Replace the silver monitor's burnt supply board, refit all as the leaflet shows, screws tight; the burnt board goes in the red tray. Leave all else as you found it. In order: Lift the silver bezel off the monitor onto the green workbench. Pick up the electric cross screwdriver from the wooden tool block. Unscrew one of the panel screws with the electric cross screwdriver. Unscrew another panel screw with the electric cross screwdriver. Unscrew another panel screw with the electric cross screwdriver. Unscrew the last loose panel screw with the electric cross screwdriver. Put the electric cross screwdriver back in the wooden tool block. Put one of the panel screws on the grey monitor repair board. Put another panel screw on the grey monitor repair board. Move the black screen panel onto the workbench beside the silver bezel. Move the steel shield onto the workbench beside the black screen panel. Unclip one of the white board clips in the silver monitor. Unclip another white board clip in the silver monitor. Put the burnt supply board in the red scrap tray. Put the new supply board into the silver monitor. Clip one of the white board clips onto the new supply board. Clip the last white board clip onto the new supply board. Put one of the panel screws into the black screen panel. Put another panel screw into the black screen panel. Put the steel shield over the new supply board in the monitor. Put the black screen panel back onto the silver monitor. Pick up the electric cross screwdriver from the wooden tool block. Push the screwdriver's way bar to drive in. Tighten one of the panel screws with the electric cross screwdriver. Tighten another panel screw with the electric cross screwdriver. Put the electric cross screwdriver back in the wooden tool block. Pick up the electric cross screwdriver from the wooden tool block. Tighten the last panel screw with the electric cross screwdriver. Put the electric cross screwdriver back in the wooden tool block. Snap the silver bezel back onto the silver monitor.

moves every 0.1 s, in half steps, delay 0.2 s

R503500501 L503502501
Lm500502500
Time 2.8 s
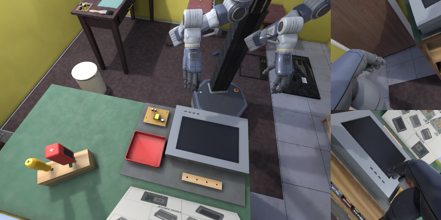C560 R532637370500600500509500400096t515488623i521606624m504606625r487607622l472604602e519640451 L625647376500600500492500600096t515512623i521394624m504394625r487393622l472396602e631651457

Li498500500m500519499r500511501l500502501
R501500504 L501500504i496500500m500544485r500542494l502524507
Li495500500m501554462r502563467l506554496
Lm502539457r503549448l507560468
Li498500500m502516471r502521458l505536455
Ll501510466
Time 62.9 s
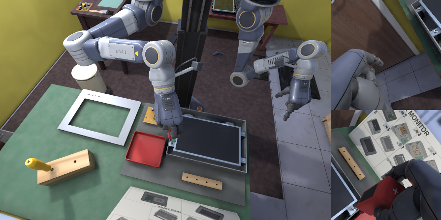C560 R508622304502600499523499403035t514520624i523571625m506571625r490543556l478542551e431592361 L627648341500600500506500600072t515512623i515394623m506456574r490460566l479461560e601660396

R542460491500492500500e532468470
R580472486498486501500e559476451
R603488484500484500500e575484448
R607494479500484500500e582488449
R604500477500484500500e584490457
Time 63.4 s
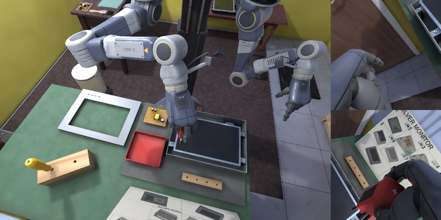C560 R520616302502600500530500405036t514520624i523571625m506571625r490543556l478542551e437587355 L627648341500600500506500600072t515512623i515394623m506456574r490460566l479461560e600659396

R603500478497482499500e585494463
R603500478497482499500e587496469
R603500478499484498500e591492476 Le507502495
R603500478499484498500e591492482
R603498478497482499500e596492489
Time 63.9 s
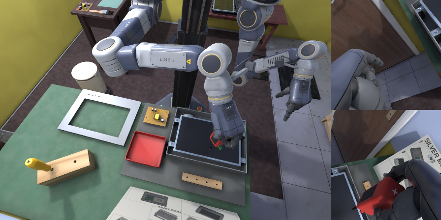C560 R549615295502600501545500411036t514520624i523571625m506571625r490543556l478542551e461584343 L627648341500600500506500600072t515512623i515394623m506456574r490460566l479461560e599658397

R602496476497482499500 Le504498494
R596500478497484499500
R573508484497488499500
R546522492499492498500
R519514495
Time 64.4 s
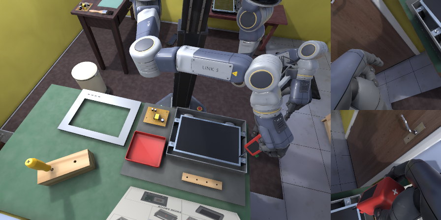C560 R578616289501600501559500419036t514520624i523571625m506571625r490543556l478542551e488582341 L628648341500600500506500600072t515512623i515394623m506456574r490460566l479461560e600659396

hold
hold
R497500503
hold
hold
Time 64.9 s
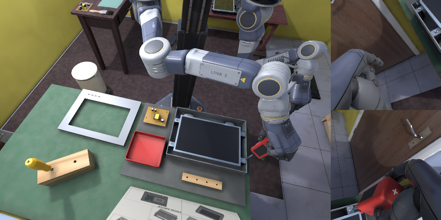C560 R582619287502600501561500421036t514520624i523571625m506571625r490543556l478542551e495584342 L627648341500600500506500600072t515512623i515394623m506456574r490460566l479461560e600659396

R497498503
hold
R495498504
hold
hold
hold
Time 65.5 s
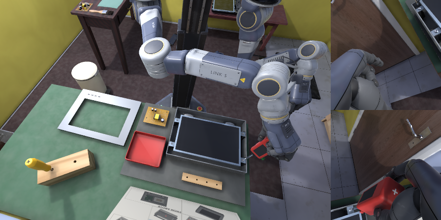C560 R582619288502600501561500420036t514520624i523571625m506571625r490543556l478542551e495584342 L627648341500600500506500600072t515512623i515394623m506456574r490460566l479461560e600659396

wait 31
R497500503
R498510505
R498522505
R498528505
R497526503
R497518503500500500500
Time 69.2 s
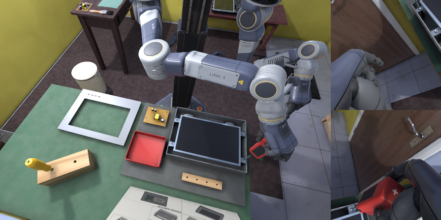C560 R582622288502600501561500421036t514520624i523571625m506571625r490543556l478542551e494585342 L627648341500600500506500600072t515512623i515394623m506456574r490460566l479461560e600659396

hold
hold
hold
hold
hold
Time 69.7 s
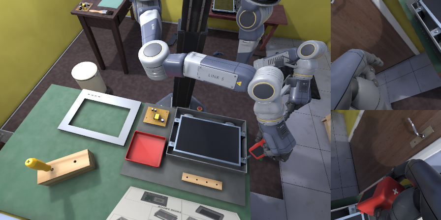C560 R582623288503600500561499421035t514520624i523571625m506571625r490543556l478542551e494587342 L627648341500600500506500600072t515512623i515394623m506456574r490460566l479461560e600659396

hold
hold
hold
hold
hold
